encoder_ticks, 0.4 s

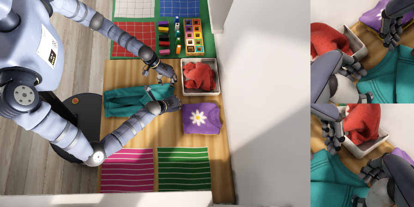R joints 39 26 -63 78 39 -38 30, 583 -60 798, -2 22 -97, 92 38 7, 34, tips 15 22 124, 21 71 125, 4 71 125, -13 72 122, -28 74 109. L joints 26 18 -45 83 19 -49 35, 573 51 799, 2 -21 -98, -98 21 -7, 33, tips 15 -23 124, 21 -71 126, 4 -71 125, -12 -72 121, -28 -73 110. Torso joints 774. Base. Camera 488 -535 1985, 2 37 -93, 100 -3 1
2489,2349,1335,2933,2487,1613,2388,34,15,22,124,21,71,125,4,71,125,-13,72,122,-28,74,109,2344,2256,1536,2991,2266,1486,2443,33,15,-23,124,21,-71,126,4,-71,125,-12,-72,121,-28,-73,110,774,0,0,2048

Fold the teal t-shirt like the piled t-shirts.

2487,2328,1328,2878,2498,1651,2363,34,15,22,125,21,71,125,4,72,126,-13,72,122,-28,73,109,2344,2243,1534,2943,2266,1532,2432,33,15,-23,124,21,-71,126,4,-71,125,-12,-72,121,-28,-73,110,774,0,0,2048
